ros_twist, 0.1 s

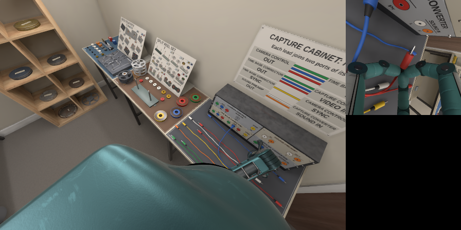R 504 -231 922, 31 -65 -70, -27 -76 59, 3, tips 0 -14 136, 10 6 135, -3 2 136. Base. Camera 81 48 1614, 40 37 -84, 68 -73 0

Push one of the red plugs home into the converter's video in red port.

twist: {linear: {x: 0.083, y: 0.027, z: -0.056}, angular: {x: -0.34, y: 0.05, z: 0.48}}
gripper: {position: 0.000}
thumb: {thumb_x: 0.000, thumb_y: 0.000, thumb_z: 0.000}
index: {index_x: 0.000, index_y: 0.000, index_z: 0.000}
middle: {middle_x: 0.005, middle_y: -0.005, middle_z: -0.009}
cmd_vel: {linear: {x: 0.000, y: 0.000}, angular: {z: 0.00}}
